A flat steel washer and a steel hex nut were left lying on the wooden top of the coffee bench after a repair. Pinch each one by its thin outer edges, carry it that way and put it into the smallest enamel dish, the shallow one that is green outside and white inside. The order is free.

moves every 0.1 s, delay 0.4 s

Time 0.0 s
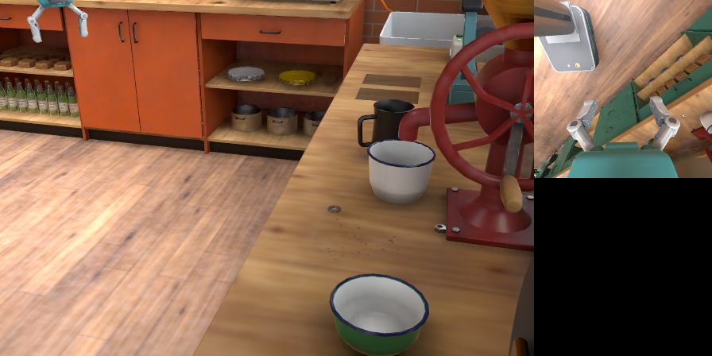C526 R404563518500600500587500550070e384514503

hold
R510500497502504499500
R525500492504511497500
R539499488506517496500
R547499486508520495500
R551498484508521494500
R552497483508521494500
R553497484508521494500
R552496484508521495500
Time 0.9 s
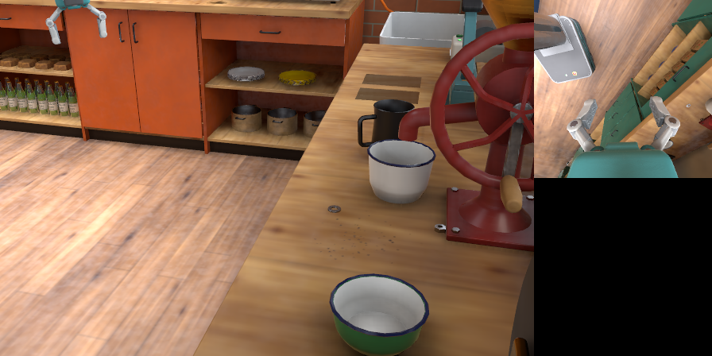C526 R417563514505600507594493533070e391514499

R552496484508520495500
R552495484508520495500
R551495484509519495500
R551495484509519496464
R551495484508518496500
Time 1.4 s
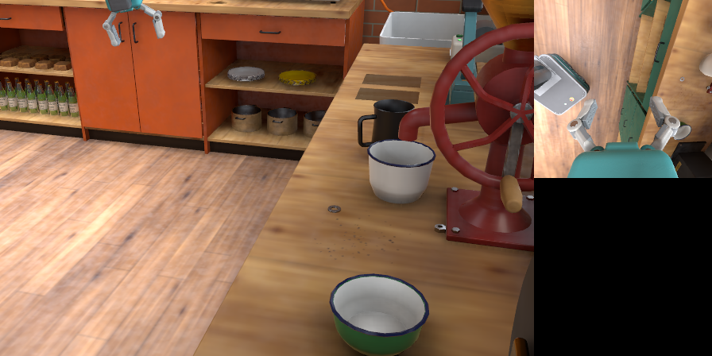C526 R445561506519597518598482492070e411514488

R552495484508518496500
R552495483508518497500
R552495483509517497500
R551495484509516497500
R551494484508516498500
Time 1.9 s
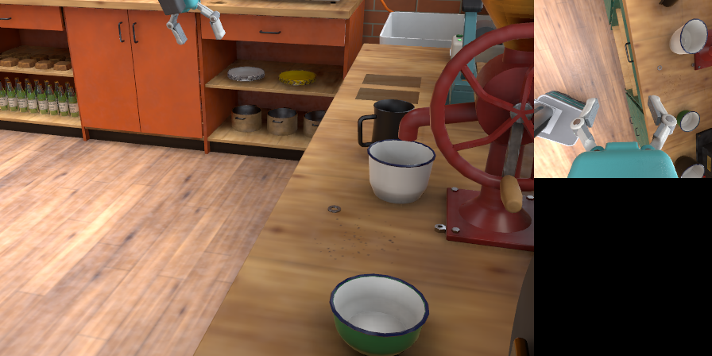C526 R474558497533591523587480455063e432514479

R551494484508516499500
R551495483508516499500
R551496483508515499500
R552496484508514499500
R545497486507512500500
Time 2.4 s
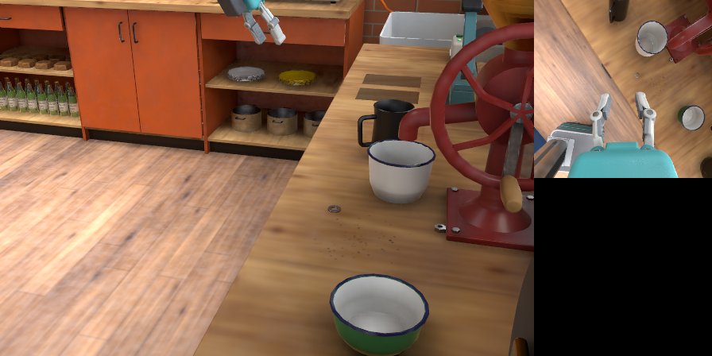C526 R503556489544586525567487427034e454514471

R533499490505510500500
R519499494503506500500
R507499497
R501499499
hold
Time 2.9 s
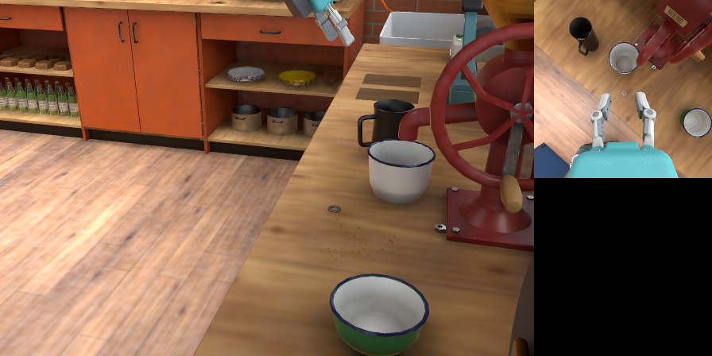C526 R529554481551582525546499411034e478514465

hold
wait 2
R500502500
R500506500e500506501
R500511500e500511501
R500516500e500516501
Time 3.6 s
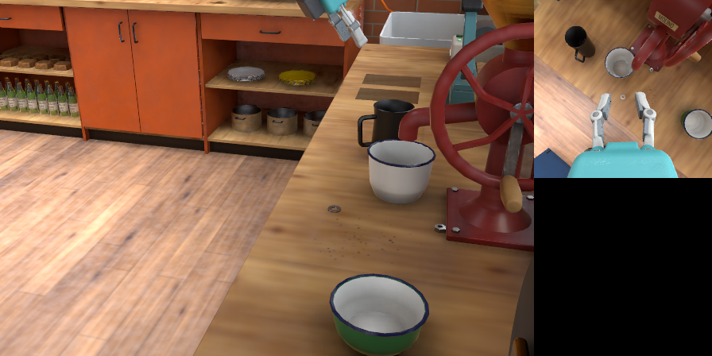C526 R533554480552582525543500410034e483514463

R500520500e500520500
R500523500e501522501
R500526500e502522501
R500528500e503522502
R500528500e502522501
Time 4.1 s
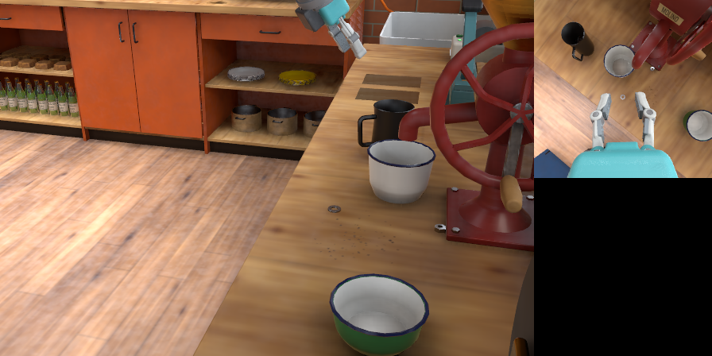C526 R533560480552582525543500410034e483518463

R500528500e501522501
R500526500e500522500
R500526500e500522500
R499526500e500522500
R500526500e500522500
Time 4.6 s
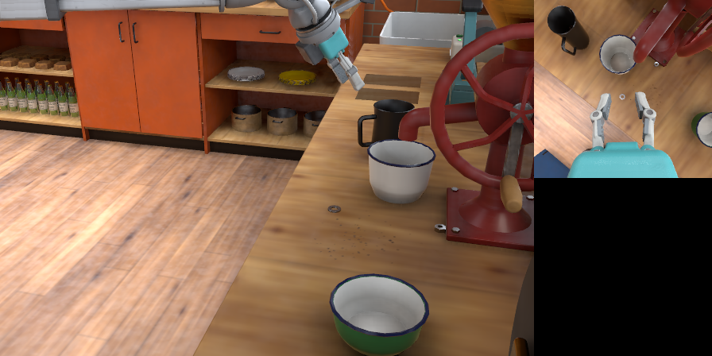C526 R533573480550583524543500410034e483531464

R500526500e501522500
R500526500e501522500
R500526500e500522500
R500526500e501522500
R500528500e501522501
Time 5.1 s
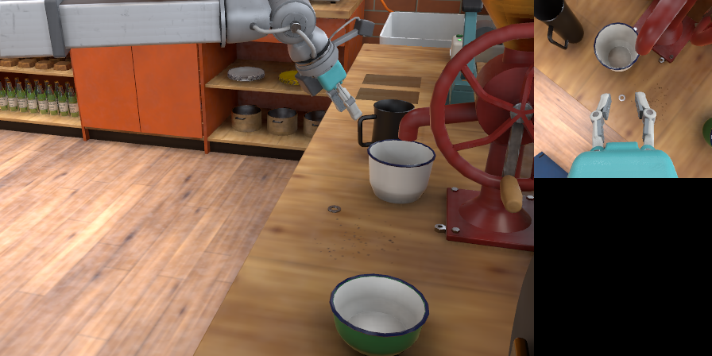C526 R533585480551583524543500410034e483543464

R500527500e501522500
R500526500e500522500
R500526499e500522500
R500526499e500522500
R500526500e500522500
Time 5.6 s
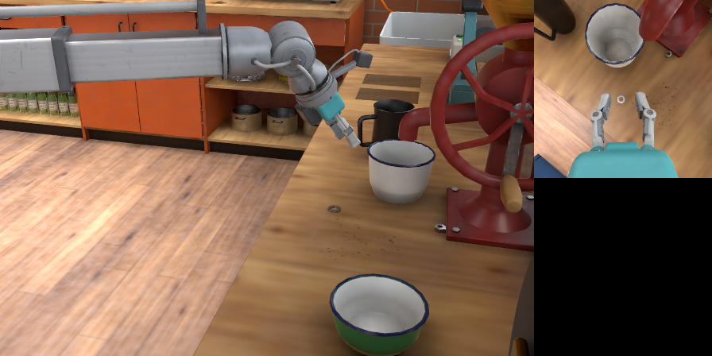C526 R533598480550583524543500410034e483556464

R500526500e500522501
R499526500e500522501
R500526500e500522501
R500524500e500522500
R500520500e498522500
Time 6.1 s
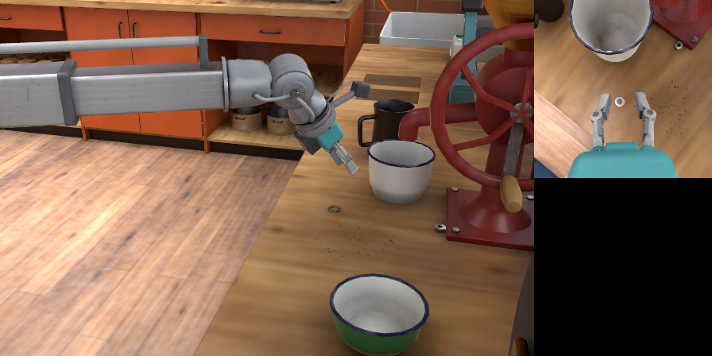C526 R533610480551583524543500410034e483568464

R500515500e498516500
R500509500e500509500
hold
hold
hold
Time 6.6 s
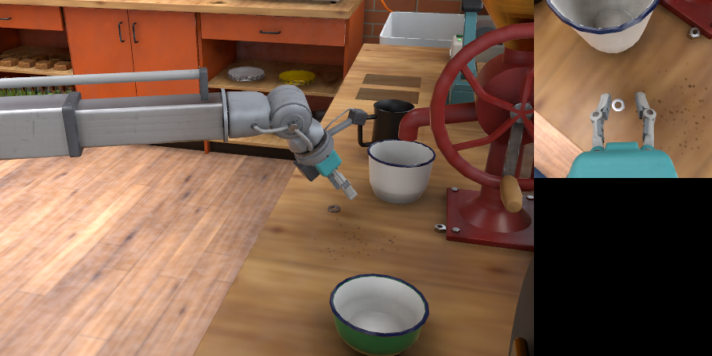C526 R533622480552582525543500410034e483581463

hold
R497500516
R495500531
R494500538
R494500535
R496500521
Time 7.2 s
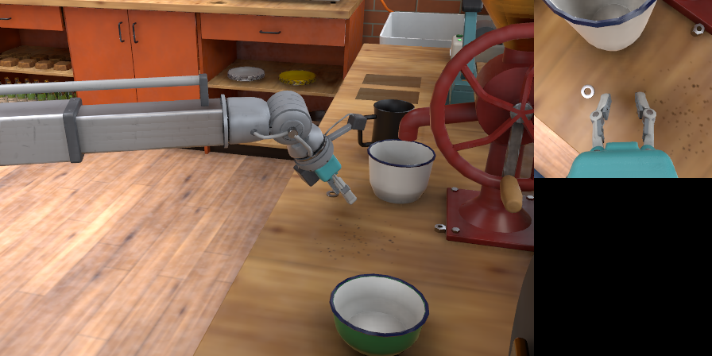C526 R533623480552582525543500410034e483583463

R499500507
R501500499500500500500
R500500500
R500500500
hold
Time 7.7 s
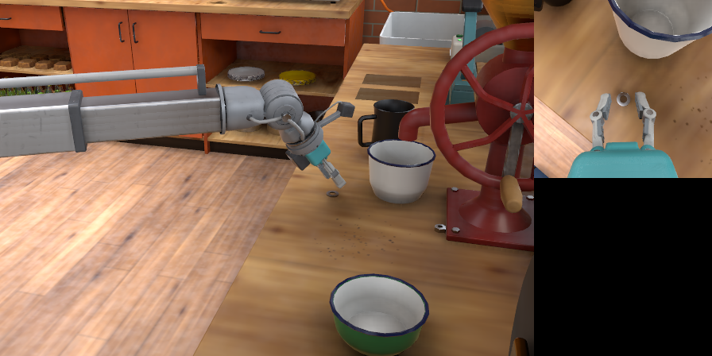C526 R530623496552582524543500410034e480583478

R501500500
R501500500
hold
hold
hold
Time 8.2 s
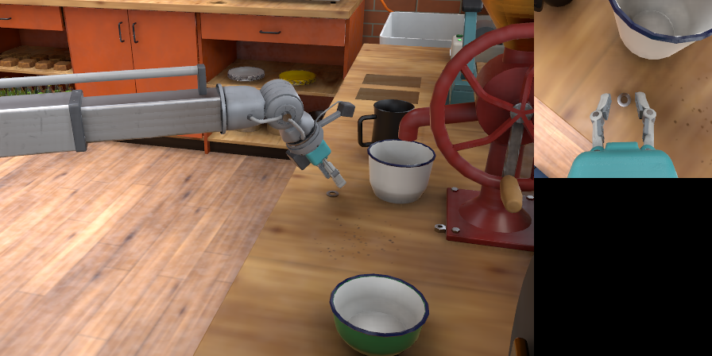C526 R530623496552582524543500410034e480583478

R500505500e500505500
R500512500e500512500
R500517500e500517500
R500514500e500514500
R500507500e500507500
hold
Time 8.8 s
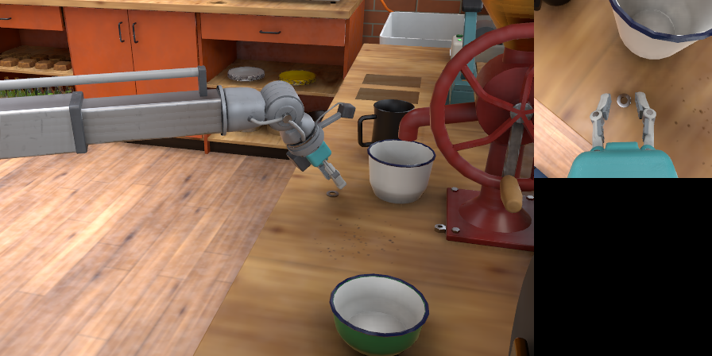C526 R530625496552582524543500410034e481584478

hold
R500500500500500501490
R500500500500500500490
R500501500500500500490
R500501500500500500490
R501501499499500501496
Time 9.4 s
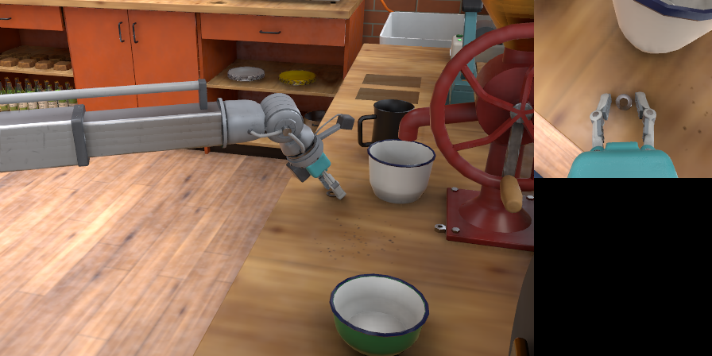C526 R530629496552582525543500410034e481589478

hold
hold
R501501500500500500500
hold
hold
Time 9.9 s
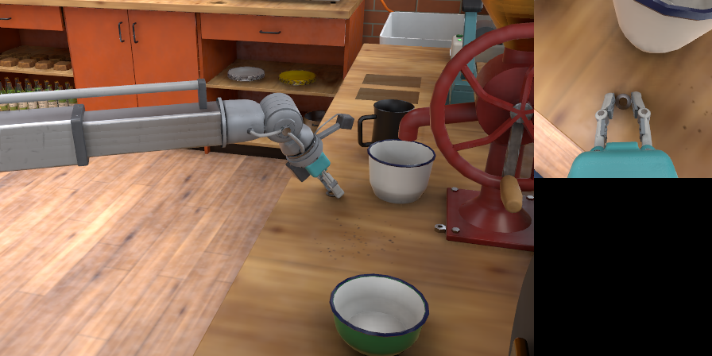C526 R530629496552582525543500410023e480589478

R501499500
R501493500e501492500
R501483500e500484500
R500475500e499478499
R500472500e497477499
R500472500e497478499
R499473500e498478499
R499478500e501478500
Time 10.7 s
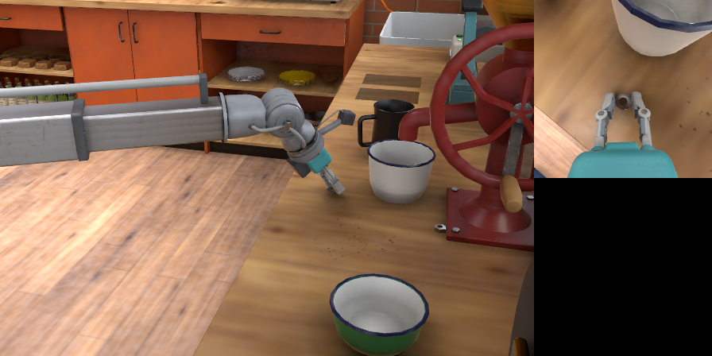C526 R530626496552582524543500410023e481586478

R500487500e502485501
hold
hold
hold
hold
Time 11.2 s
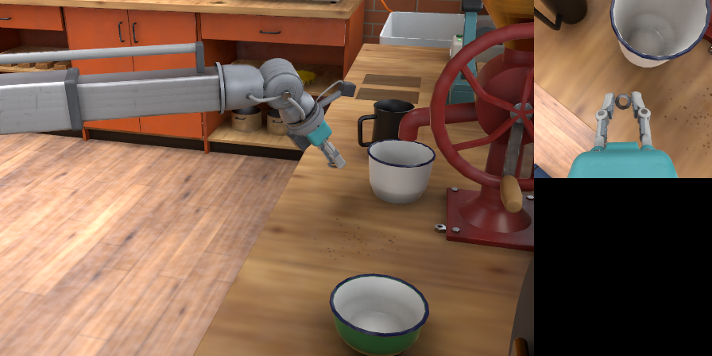C526 R530613496552582525543500410023e480573478

R501500483500501500500
R502500466500503501500
R503500454500505501500
R503501450499505501500
R503501446499505501500
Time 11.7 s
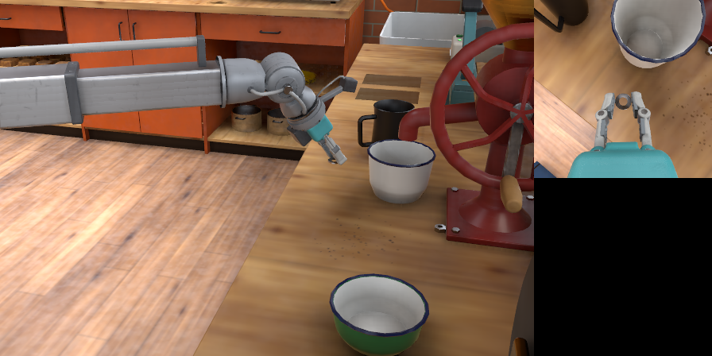C526 R530612496552582524543500410023e481572478

R503501445499505501500
R503501446499506502500
R504501446500506502500
R504501446500506501500
R504501446499506501500
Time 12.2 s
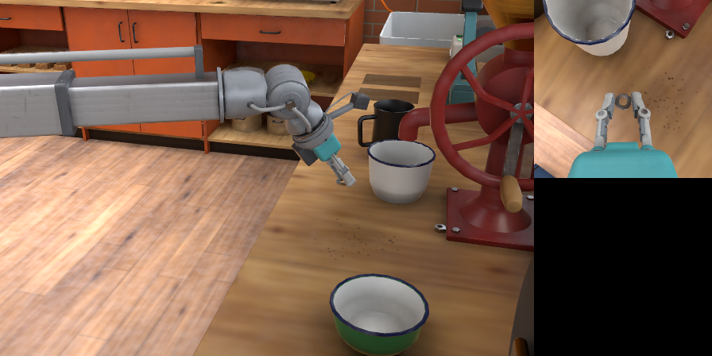C526 R532612472552583520536500407023e482572459

R503501446499505501500
R503502446500505501500
R503502446500505501500
R504501447499505501500
R504500446499506502500
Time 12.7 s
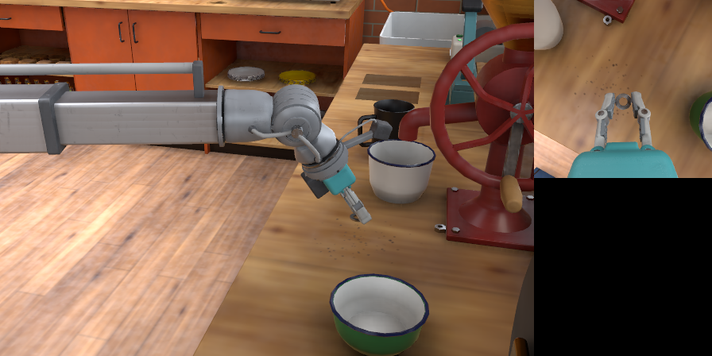C526 R535613442552585513525500403023e484572435

R503500448500506502500
R503501457500504501500
R502501470499503500500
R501500485
hold
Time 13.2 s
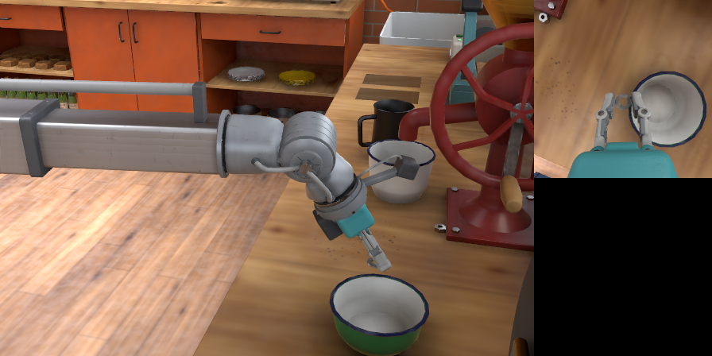C526 R537614412551586508516500401023e488572411

R500500500
hold
hold
R500505501e500505500
R500513501e500513500
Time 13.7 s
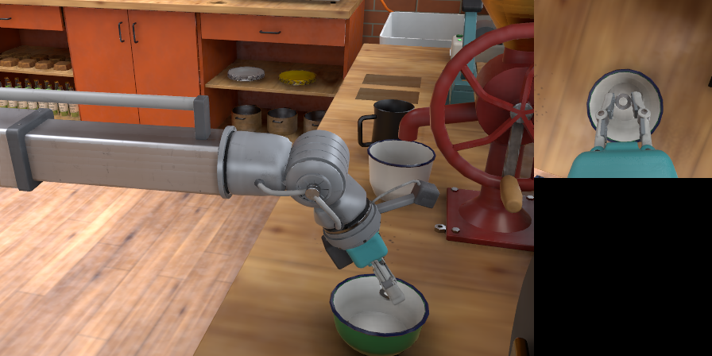C526 R538614399550586505511500401023e489572400

R500521500e501519500
R500525500e502522499
R500525500e502522499
R500521500500500500500e500521499
R500513500e499514500
hold
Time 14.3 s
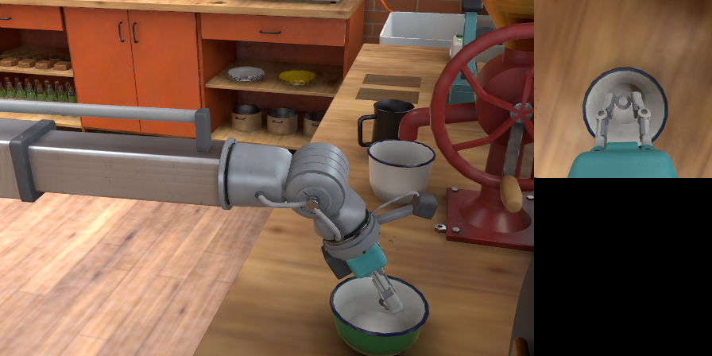C526 R538619399550586505511500401023e489577400

hold
hold
hold
R499500500500500500507
hold
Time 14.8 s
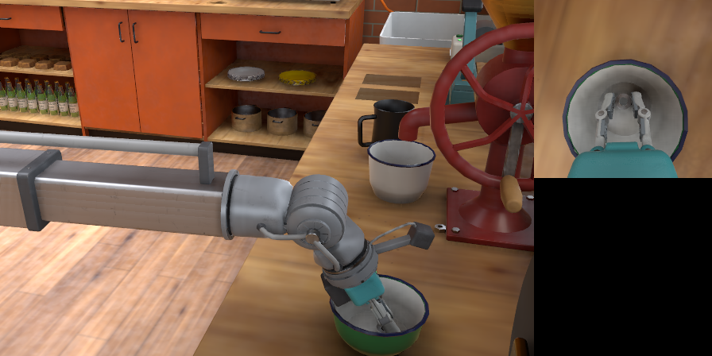C526 R538628398550587505511500401023e489586400

R500500500
hold
hold
hold
R500498500
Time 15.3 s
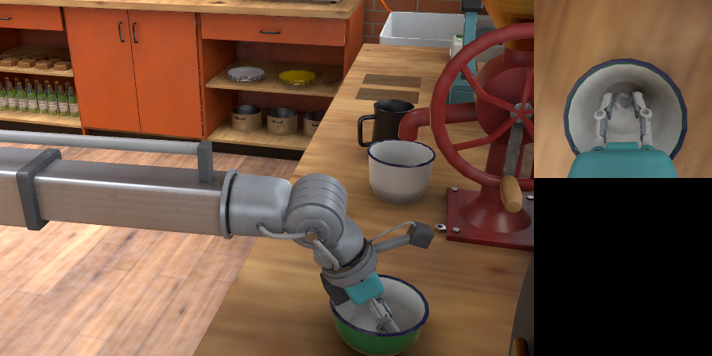C526 R538628398550587505511500401029e489585400

R500492500e500492500
R500483500e499484500
R500476500e499479500
R500474500e498478500
R499477500e499478500
R499482500e500482500
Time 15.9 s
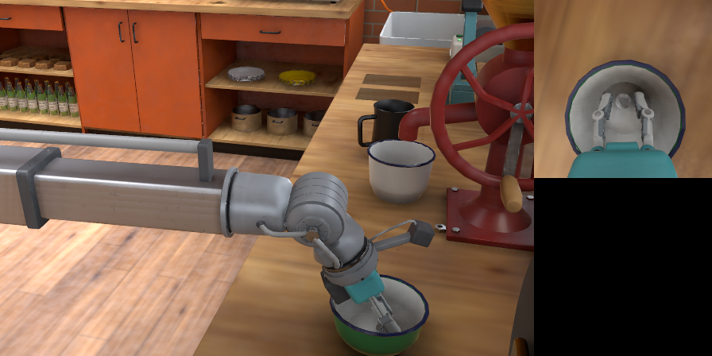C526 R538626398550587505511500401030e489584400

R500491500e501491500
hold
hold
hold
hold
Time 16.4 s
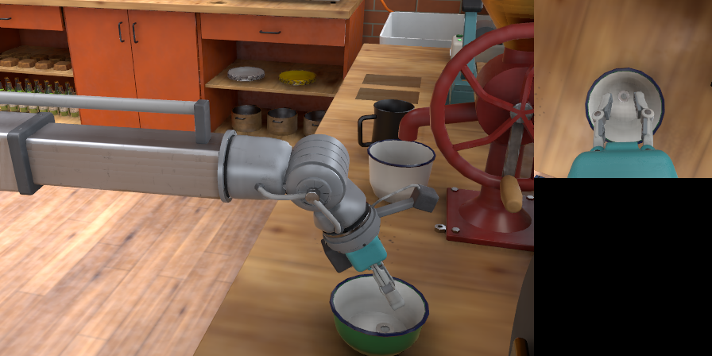C526 R538615398550587505511500401030e489572400

R500499511493497499500
R500498522486493497500
R500496530480487497500
R501494531476481497500
R503494532474475499500
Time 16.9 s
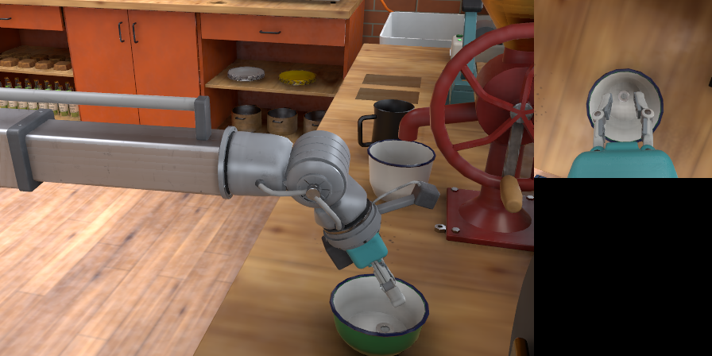C526 R538614399550587504511498401030e489572400

R503494533472470501500
R504494532471468502500
R505494531472467503500
R506495531474467504500
R507497530475468505500
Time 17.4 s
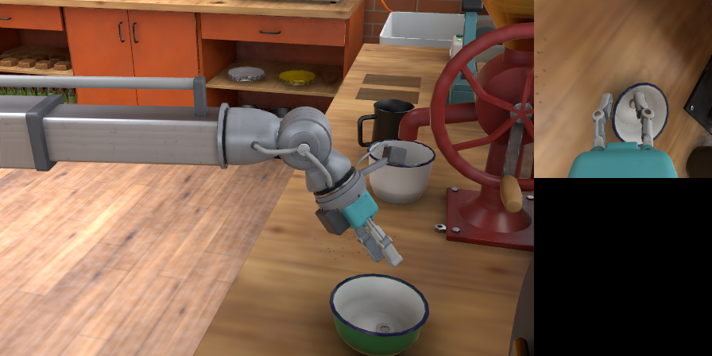C526 R538612414556582489538463415030e486572420

R508497529475469505500
R509498529476469505500
R509498529476470505500
R510499529477470506500
R511499528477470506500
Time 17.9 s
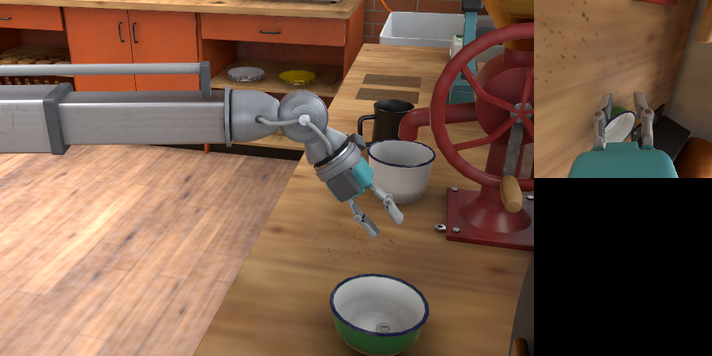C526 R541610431561578483575437479030e486572438

R513499527477470506500
R513499528478470505500
R514500527478470505500
R515500527477471505500
R515500526478472505500
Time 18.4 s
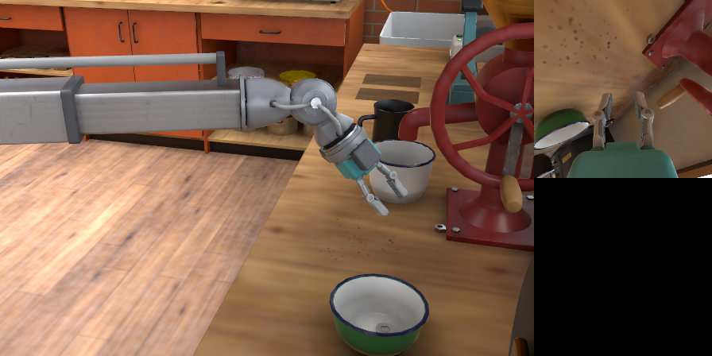C526 R546609447563576484571451550030e491572452

R513500520483477504500
R509499514488484503500
R505499508493491502500
hold
hold
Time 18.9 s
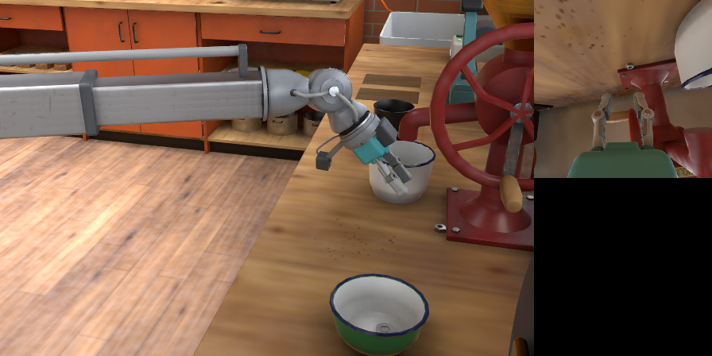C526 R555609463564575487529491595030e498572464

hold
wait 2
R500502500
R500508500e500508500
R500516500e500516500
R500524500e501521500
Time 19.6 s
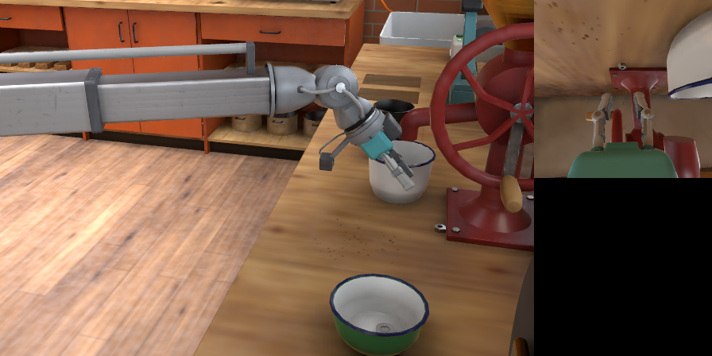C526 R556609466564576488518500598030e500572467

R500528500e502522500
R500528500e502522499
R500526500e500522500
R500522500e499522500
R500516500e497519500
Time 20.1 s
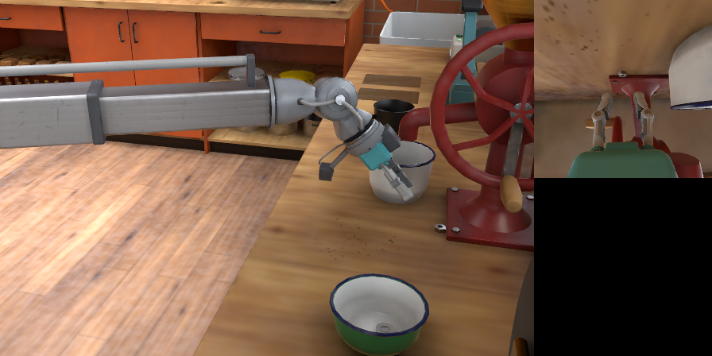C526 R556615466564576488518500598030e501578467

Re498510500
R499501500
hold
R500500500
hold
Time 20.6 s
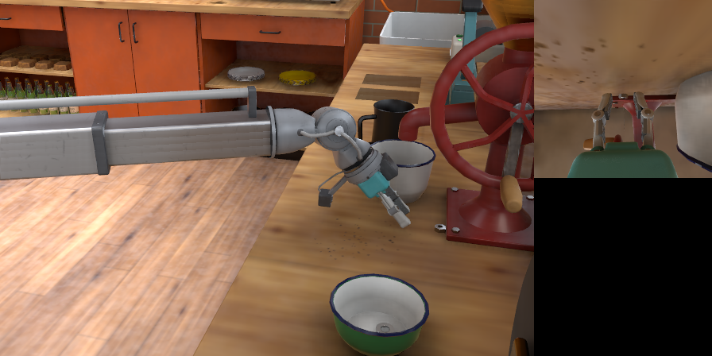C526 R557627466564576488518500598030e501590467

R502500499
R508501498
R514502497500501501500
R519502496
R520501495501501502500
R519501495501501502500
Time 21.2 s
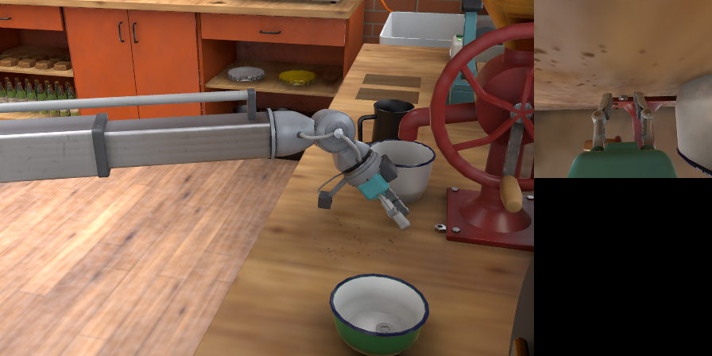C526 R557627466564576488518500598030e501590467

R516501496
R512501498500501501500
R509501498
R506500499
R504500499
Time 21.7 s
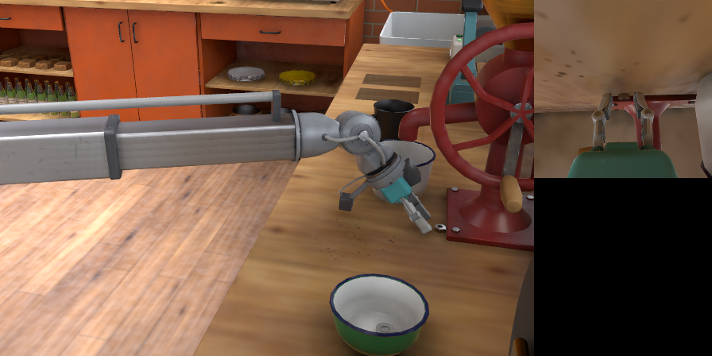C526 R566628463562578488520500598030e511590465

hold
hold
hold
R500500500500500500483
hold
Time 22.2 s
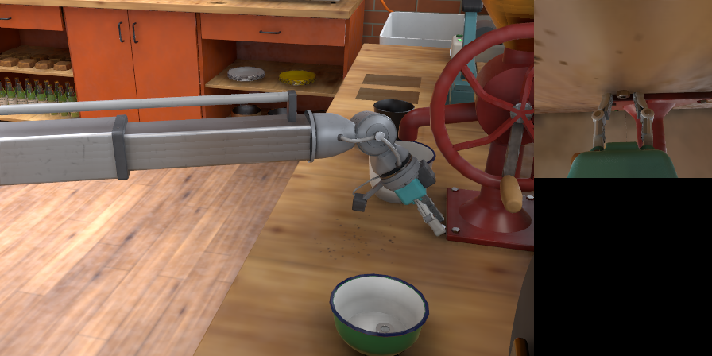C526 R571629463561578487521500598030e516590465

hold
hold
hold
hold
R500500500500500500494
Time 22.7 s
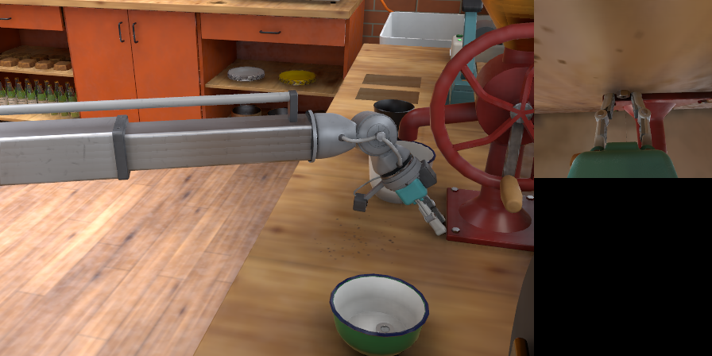C526 R571629462561578487521500598020e517590465

hold
hold
hold
hold
R493499501500499499500
R486498502500499497500
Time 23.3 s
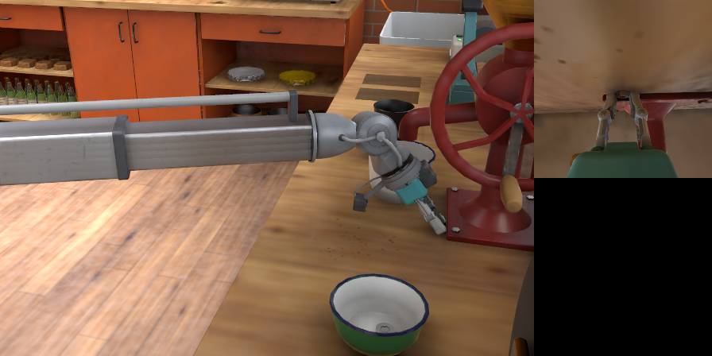C526 R571629462561578487521500598018e517590465

R480496502500499497500
R477496500500498497500
R477497496
R479498493500499499500
R485499491499500499500
R490499490
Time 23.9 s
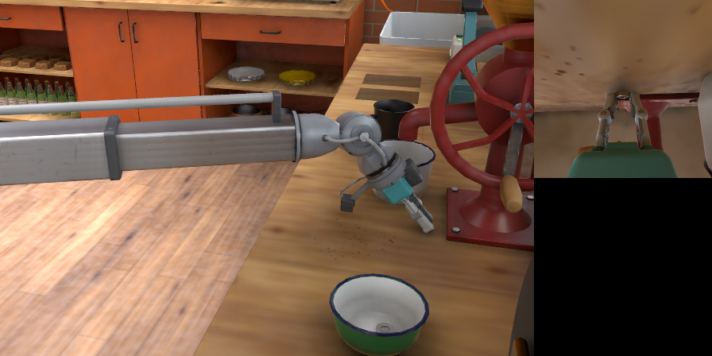C526 R565628463564576488519499598018e510591465

R495500493
hold
hold
hold
R500498500
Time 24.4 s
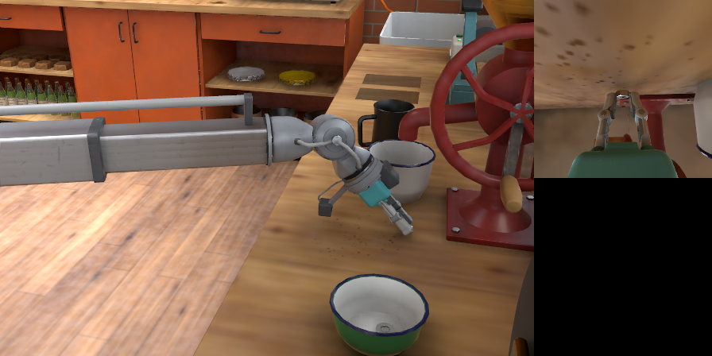C526 R556627459565575488518500598018e500590461

R500492500e500492500
R500483500e500484500
R500475500e499479500
R500472500e498477500
R500472500e497478500
R499475500e499478500
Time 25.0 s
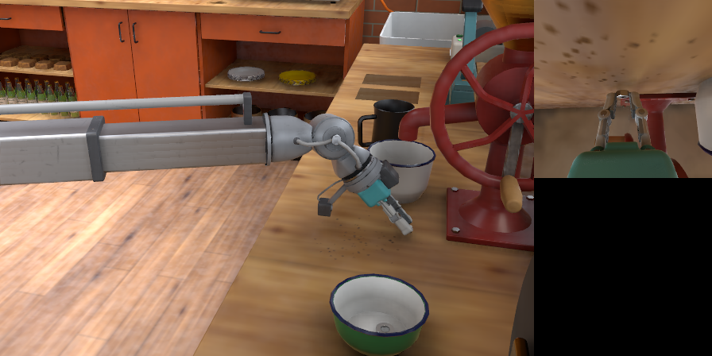C526 R556626458565575488518500598018e499589460

R499480500e502478500
R500489500e502487500
hold
hold
R494501487500500501500
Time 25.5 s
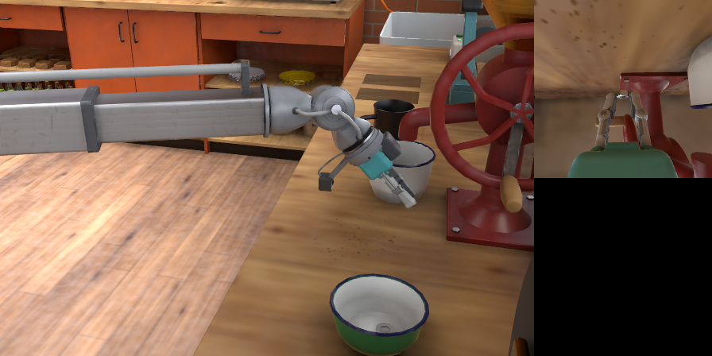C526 R556613459566574488518500598018e499577461

R488501473
R484502462499499502500
R482502458499499503500
R481503456499499503500
R480502455499500503500
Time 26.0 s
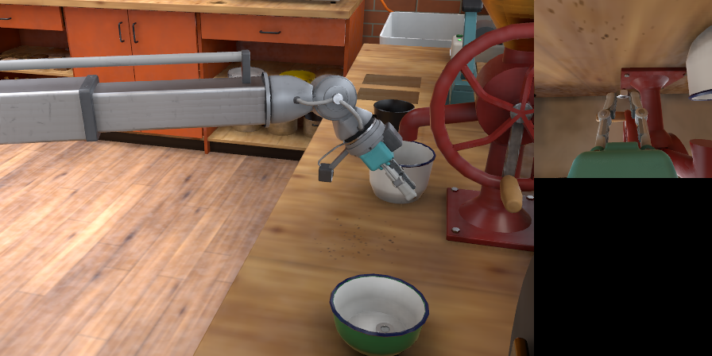C526 R555610457565575488518500598018e499574459

R481502456500500502500
R481502456500500502500
R481502456500500503500
R481502456
R481502455501500502500
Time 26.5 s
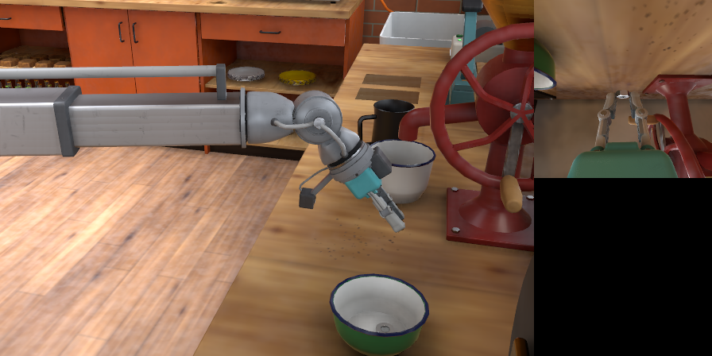C526 R546612434562578488517502599018e491574438

R481503457502500502500
R485502465502500502500
R490501475502500502500
R495501487
hold
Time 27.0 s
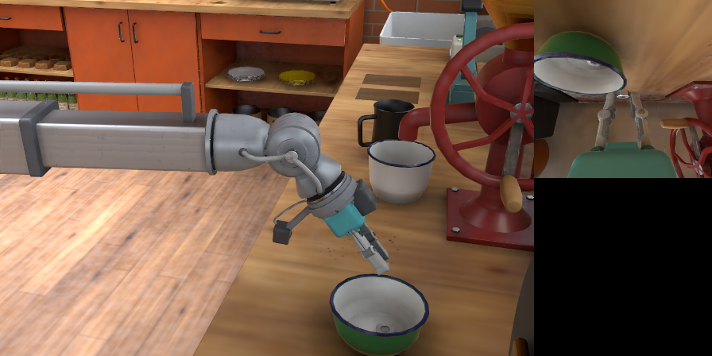C526 R536613409559580489516502599018e482574416

hold
R500500500
hold
R500505500e499506501
R500513500e499514501
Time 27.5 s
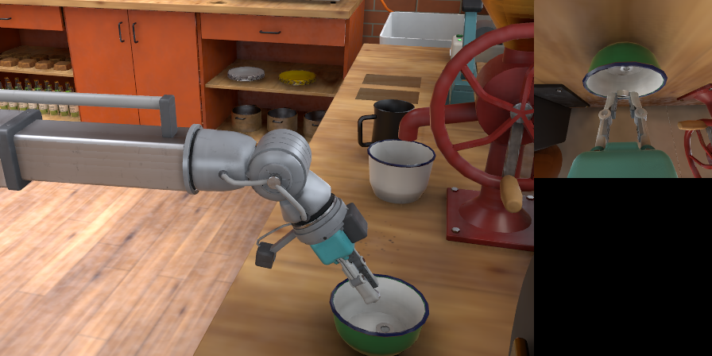C526 R531613398556582491516500599016e479573405

R500521500e500519500
R500525500e501522500
R500525500e501522500
R500521500e499522501
R499514500e498515501
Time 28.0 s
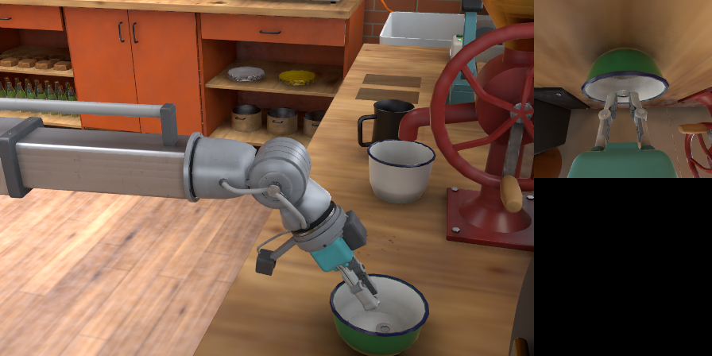C526 R531617398556582491516500599016e479576405

hold
R500499500
hold
hold
hold
